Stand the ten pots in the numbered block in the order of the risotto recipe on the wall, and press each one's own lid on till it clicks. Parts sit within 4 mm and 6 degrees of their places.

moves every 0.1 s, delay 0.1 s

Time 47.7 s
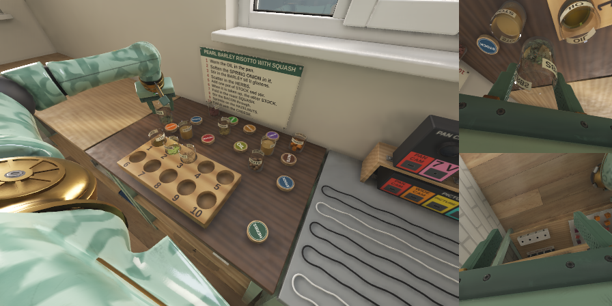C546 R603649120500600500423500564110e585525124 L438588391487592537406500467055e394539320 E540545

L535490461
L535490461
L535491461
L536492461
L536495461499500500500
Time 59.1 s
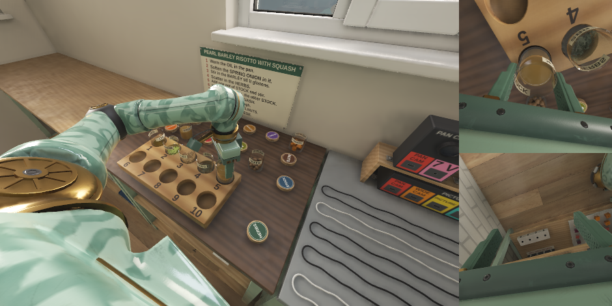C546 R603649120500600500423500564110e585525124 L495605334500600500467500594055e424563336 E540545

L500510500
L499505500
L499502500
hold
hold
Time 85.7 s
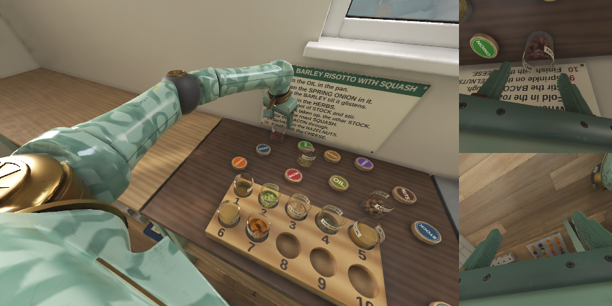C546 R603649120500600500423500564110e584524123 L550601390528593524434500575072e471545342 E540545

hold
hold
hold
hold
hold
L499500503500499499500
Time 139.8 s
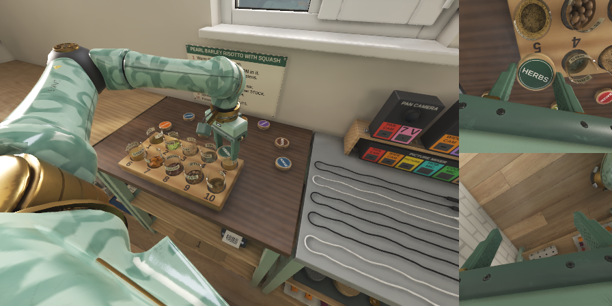C546 R603649120500600500423500564110e584524123 L494592341501600500431501573054e424532339 E540545

L464496534500500501500
L473502525
L483507515
L492505507
L497502502
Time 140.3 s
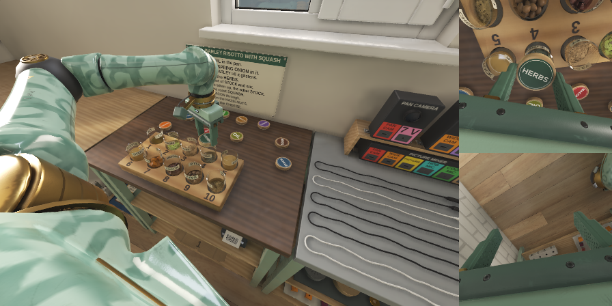C546 R603649120500600500423500564110e584524123 L481592354500600500431500573054e412536334 E540545

hold
hold
hold
hold
hold
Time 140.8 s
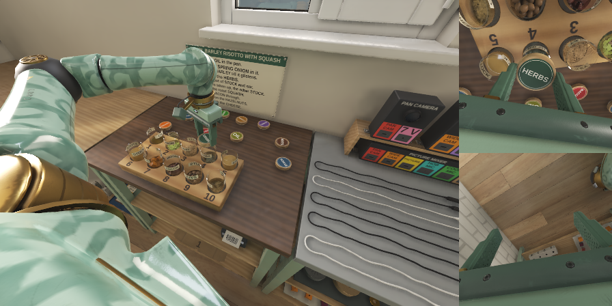C546 R603649120500600500423500564110e584524123 L480593355500600500431500573054e411536333 E540545

hold
hold
hold
hold
hold
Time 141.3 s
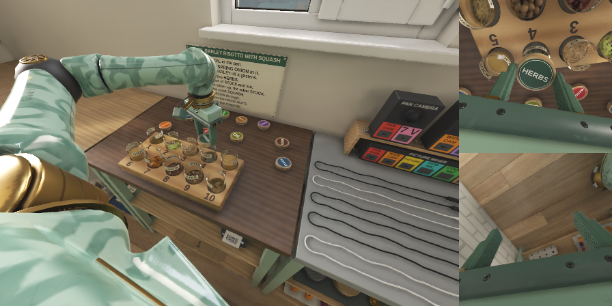C546 R603649120500600500423500564110e584524123 L480593355500600500431500573054e411536334 E540545

hold
hold
hold
hold
hold
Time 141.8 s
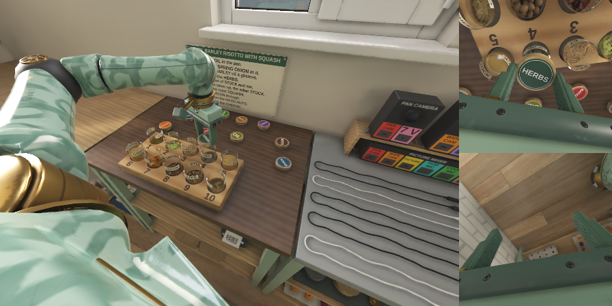C546 R603649120500600500423500564110e584524123 L480593355500600500431500573054e411536334 E540545

hold
hold
hold
hold
hold
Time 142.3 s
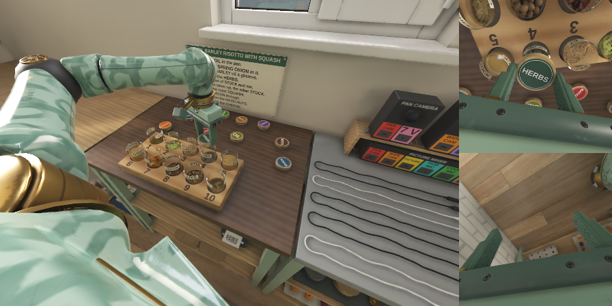C546 R603649120500600500423500564110e584524123 L480593355500600500431500573054e411536334 E540545

hold
hold
hold
hold
hold
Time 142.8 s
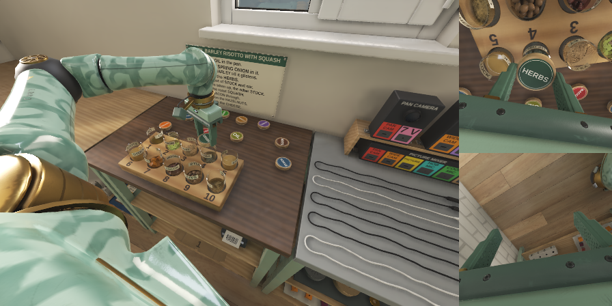C546 R603649120500600500423500564110e584524123 L480593355500600500431500573054e411536334 E540545

hold
hold
hold
hold
hold
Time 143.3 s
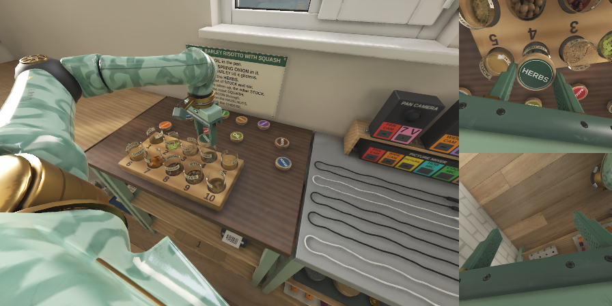C546 R603649120500600500423500564110e584524123 L480593355500600500431500573054e411536334 E540545

hold
hold
hold
hold
hold
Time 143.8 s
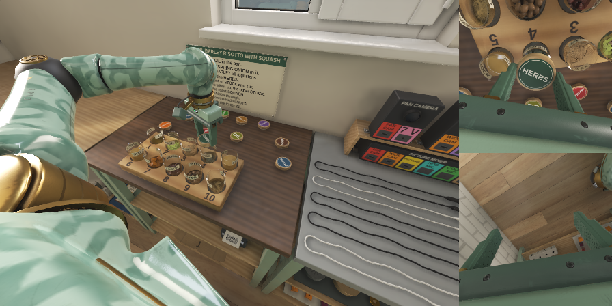C546 R603649120500600500423500564110e584524123 L480593355500600500431500573054e411536334 E540545

hold
hold
hold
hold
hold
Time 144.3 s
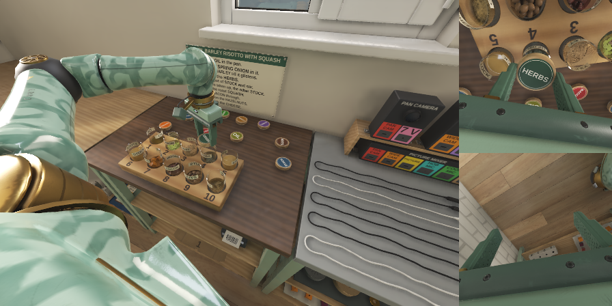C546 R603649120500600500423500564110e584524123 L480593355500600500431500573054e411536334 E540545

hold
hold
hold
hold
hold
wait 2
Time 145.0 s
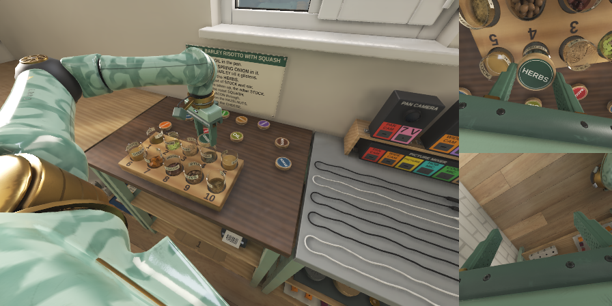C546 R603649120500600500423500564110e584524123 L480593355500600500431500573054e411536334 E540545

hold
hold
hold
hold
hold
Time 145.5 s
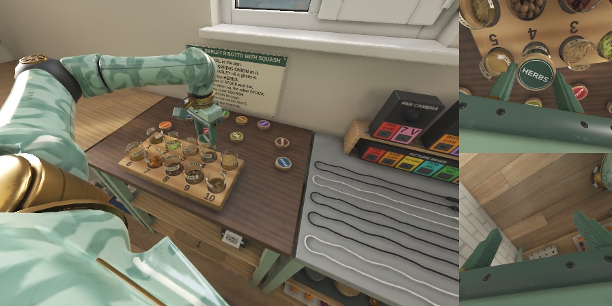C546 R603649120500600500423500564110e584524123 L480593355500600500431500573054e411536334 E540545

L500506502
L501513503
L501515502
L500512501
L500509500
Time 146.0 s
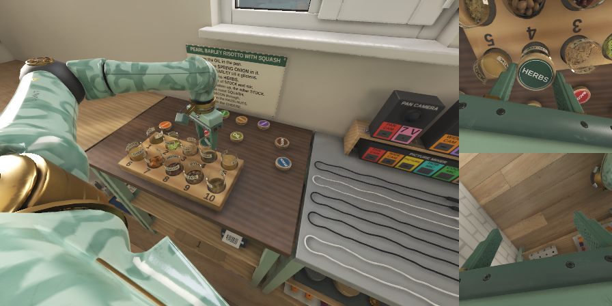C546 R603649120500600500423500564110e584524123 L481598355500600500431500573054e412537334 E540545

L500507500
L500507500
L500507500
L500507500
L500510500
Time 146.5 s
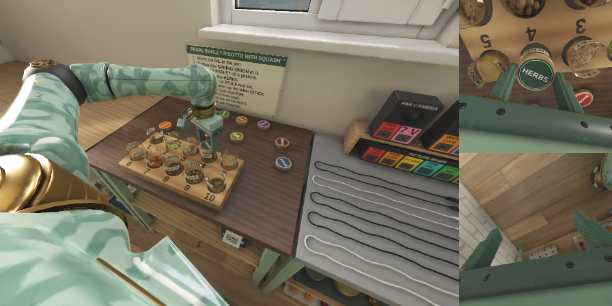C546 R603649120500600500423500564110e584524124 L481601356500600500431500573054e412538335 E540545

hold
hold
L500504500
L500499500
L500495500
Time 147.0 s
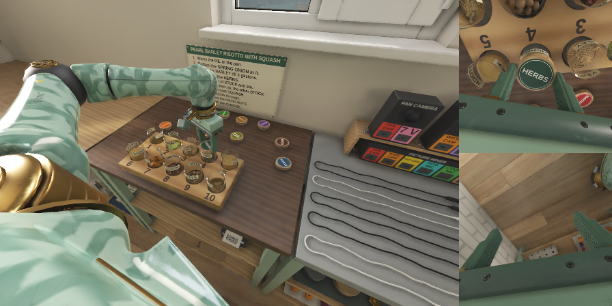C546 R603649120500600500423500564110e584524124 L481601356500600500431500573054e412538334 E540545

L500491499
hold
hold
hold
L500499500
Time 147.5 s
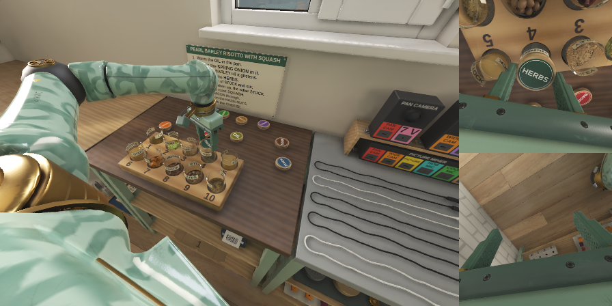C546 R603649120500600500423500564110e584524123 L481599355500600500431500573055e412538334 E540545

hold
hold
hold
hold
hold
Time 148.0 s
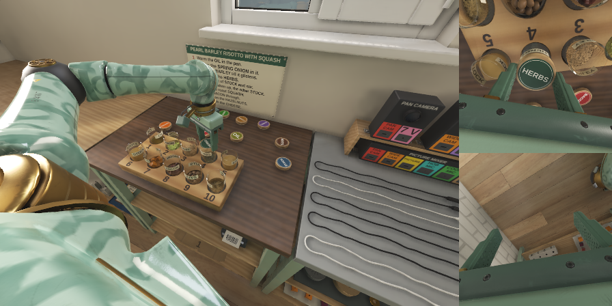C546 R603649120500600500423500564110e584524123 L481599355500600500431500573055e412538334 E540545

hold
hold
hold
hold
hold
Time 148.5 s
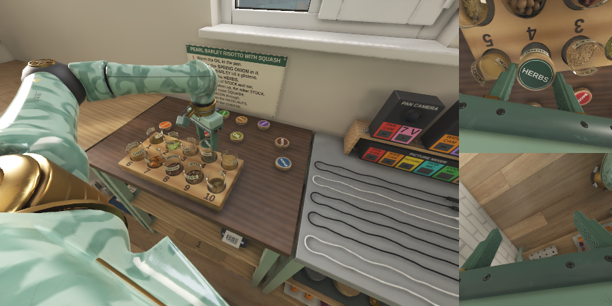C546 R603649120500600500423500564110e584524123 L481599355500600500431500573055e412538334 E540545

hold
hold
hold
hold
hold
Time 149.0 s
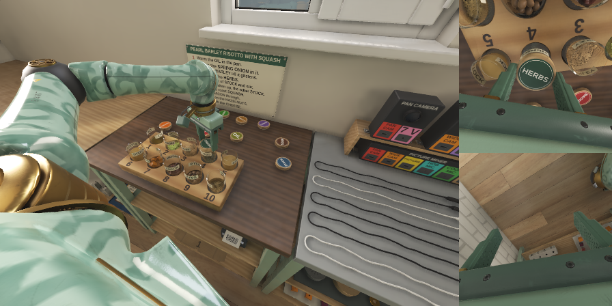C546 R603649120500600500423500564110e584524123 L481599355500600500431500573055e412538334 E540545

hold
hold
hold
hold
hold
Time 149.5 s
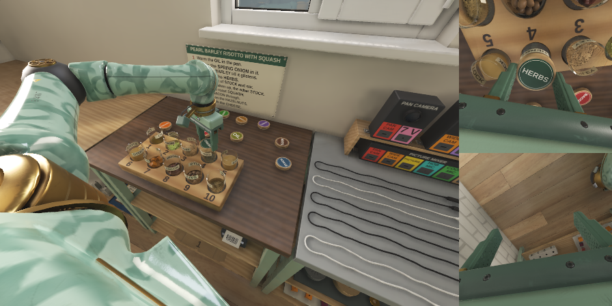C546 R603649120500600500423500564110e584524123 L481599355500600500431500573055e412538334 E540545

hold
hold
hold
hold
hold
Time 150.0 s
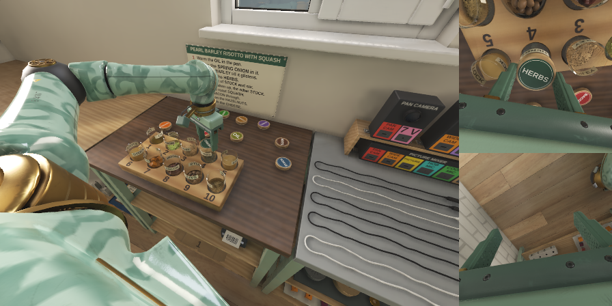C546 R603649120500600500423500564110e584524123 L481599355500600500431500573055e412538334 E540545

hold
hold
hold
hold
hold
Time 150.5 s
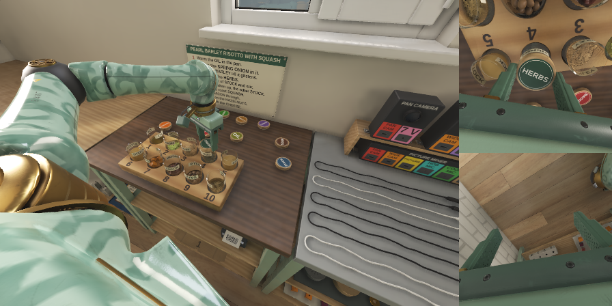C546 R603649120500600500423500564110e584524123 L481599355500600500431500573054e412538334 E540545

hold
hold
hold
hold
hold
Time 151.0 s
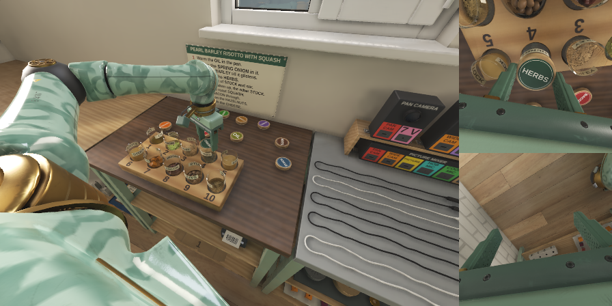C546 R603649120500600500423500564110e584524123 L481599355500600500431500573054e412538334 E540545

hold
hold
hold
hold
hold
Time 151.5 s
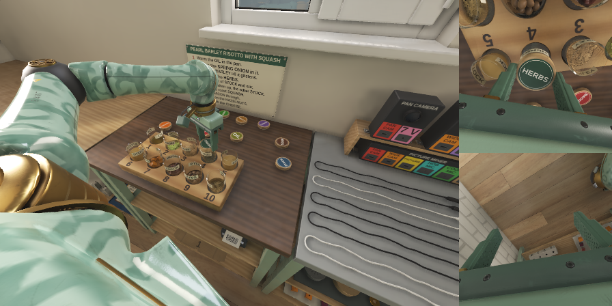C546 R603649120500600500423500564110e584524123 L481599355500600500431500573054e412538334 E540545

hold
hold
hold
hold
hold
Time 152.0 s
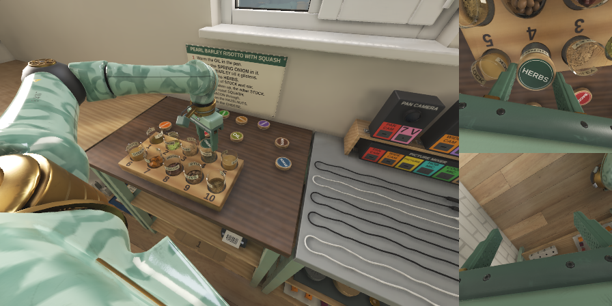C546 R603649120500600500423500564110e584524123 L481599355500600500431500573054e412538334 E540545

hold
hold
hold
hold
hold
hold
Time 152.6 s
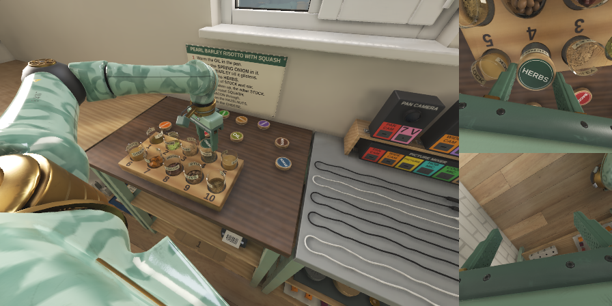C546 R603649120500600500423500564110e584524123 L481599355500600500431500573054e412538334 E540545

hold
hold
L499503500
L499506500
L500505500
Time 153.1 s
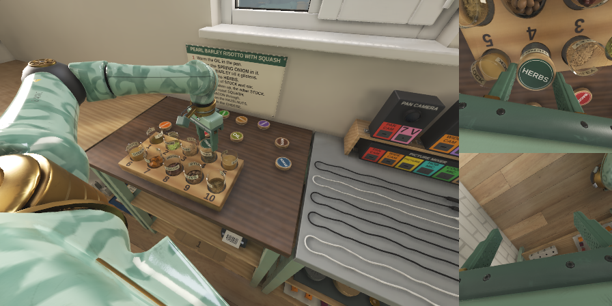C546 R603649120500600500423500564110e584524123 L481600355500600500431500573054e412538334 E540545

L500502500500500500514
hold
hold
L500500500
L501500501
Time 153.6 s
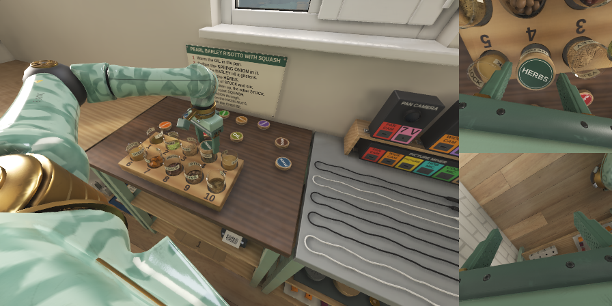C546 R603649120500600500423500564110e584524123 L481601356500600500431500573068e412538334 E540545

L504499506
L509499514
L517501524
L523504533
L526505538e536497514
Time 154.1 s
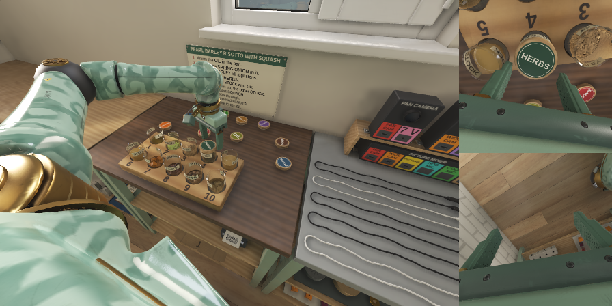C546 R603649120500600500423500564110e584524123 L485601362500600499431500573068e418538337 E540545

L526506539501500500504
L527506539
L526508538
L525508537
L523509533
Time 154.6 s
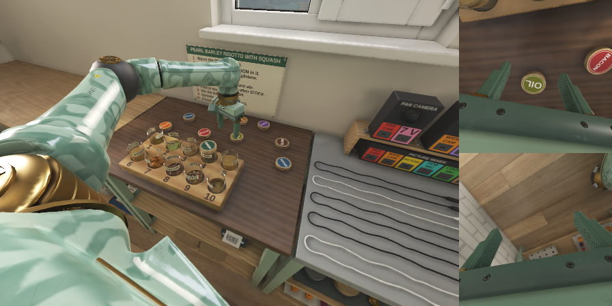C546 R603649120500600500423500564110e584525124 L499606382500600499431501573072e439539344 E540545

L517509524
L510508515
L504505508
hold
hold
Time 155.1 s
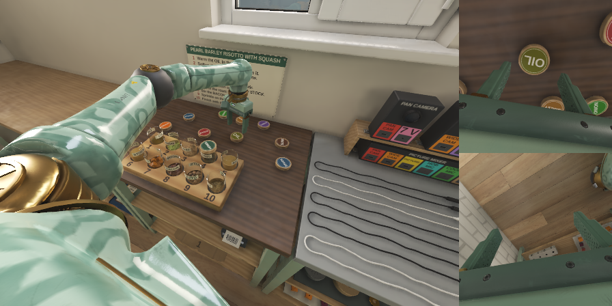C546 R603649120500600500423500564110e584525123 L507610393500600499431500573072e455544344 E540545

hold
hold
hold
hold
hold
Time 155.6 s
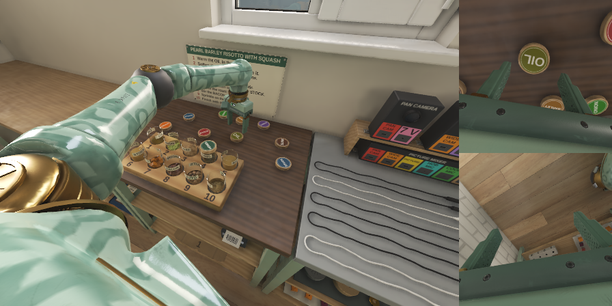C546 R603649120500600500423500564110e584525123 L507610393500600500431500573072e455544344 E540545

hold
hold
hold
hold
hold
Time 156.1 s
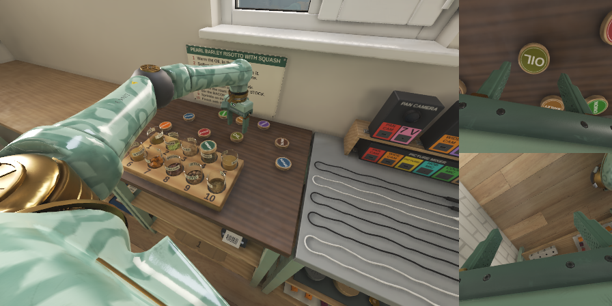C546 R603649120500600500423500564110e584525123 L507610393500600500431500573072e455544344 E540545

hold
hold
hold
hold
hold
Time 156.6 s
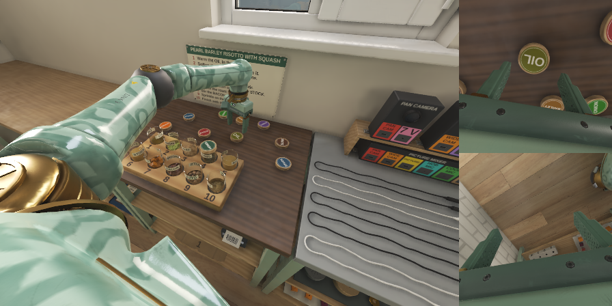C546 R603649120500600500423500564110e584525123 L507610393500600500431500573072e455544344 E540545

hold
hold
hold
hold
hold
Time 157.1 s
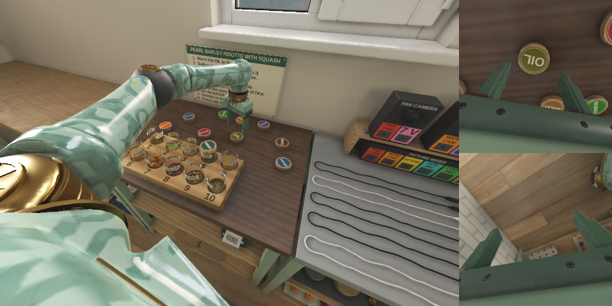C546 R603649120500600500423500564110e584525123 L507610393500600500431500573072e455544344 E540545

hold
hold
hold
hold
hold
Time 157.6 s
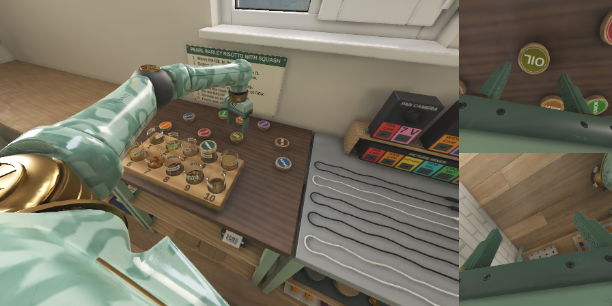C546 R603649120500600500423500564110e584525123 L507610393500600500431500573072e455544344 E540545

L500505498501501499500
L501512497
L500518498
L501521499
L500519499
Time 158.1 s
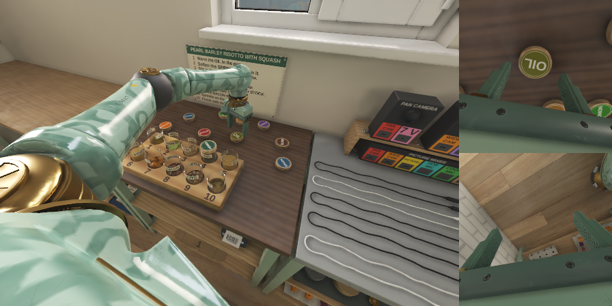C546 R603649120500600500423500564110e584525124 L507615393501600500432500573072e455546344 E540545

L499514499
L500508500501500500500
L500504500
L500501500
hold
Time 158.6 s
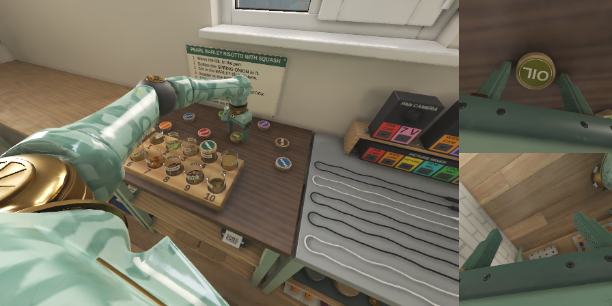C546 R603649120500600500423500564110e584525123 L507622392501600501432500573072e455549344 E540545

L500500500500500500468
hold
hold
hold
hold
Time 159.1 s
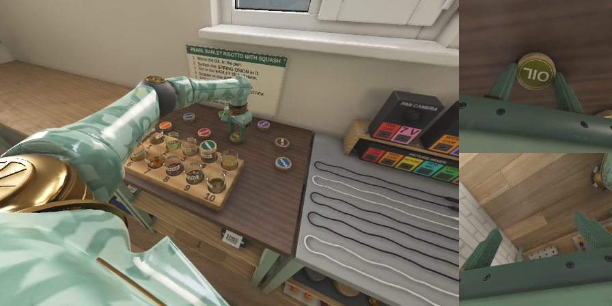C546 R603649120500600500423500564110e584525123 L507622392500600501432500573055e456549344 E540545

hold
hold
hold
hold
L497489499499500500500
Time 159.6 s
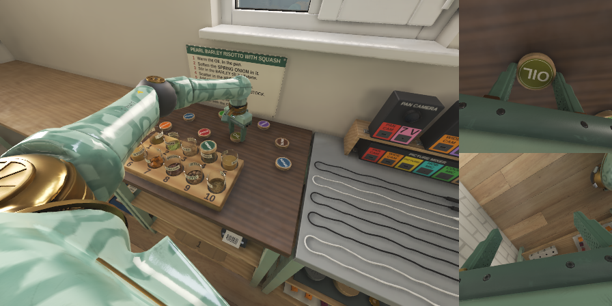C546 R603649120500600500423500564110e584525123 L507622392501600501432500573055e456549344 E540545

L493477498
L482467497499500500500e477480502
L469464495
L458467493
L452473492
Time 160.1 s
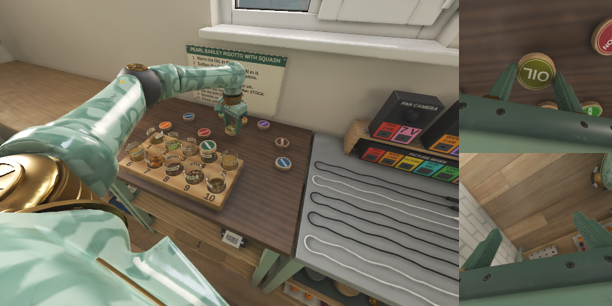C546 R603649120500600500423500564110e584524123 L500609391500600501432500573055e445542344 E540545

L448480492
L446484492
L446487491
L445489491
L445491492
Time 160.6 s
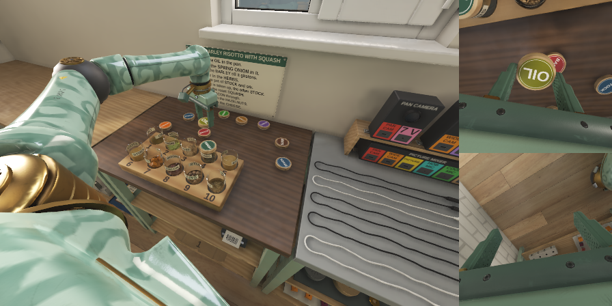C546 R603649120500600500423500564110e584524123 L473599387501600501432500573055e420538338 E540545

L444491492
L445492491499500501500
L445493491
L446494492
L450495492
